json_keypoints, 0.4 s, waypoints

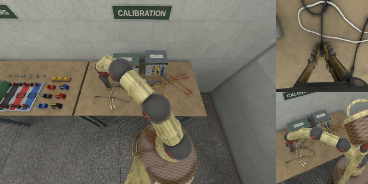R 621 428 20, 0 0 -100, -100 9 0, 16. Base. Camera 42 190 925, 46 -5 -88, -10 -100 0
{"arm": {"points": [620.7, 428.5, 139.6, 638.7, 426.9, 19.7, 603.2, 430.1, 19.6]}, "base": [0.0, 0.0, 0.000]}

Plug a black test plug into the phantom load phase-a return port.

{"arm": {"points": [622.3, 427.8, 136.1, 632.3, 427.0, 16.1, 612.4, 428.8, 16.1]}, "base": [-0.1, 0.6, 0.000]}
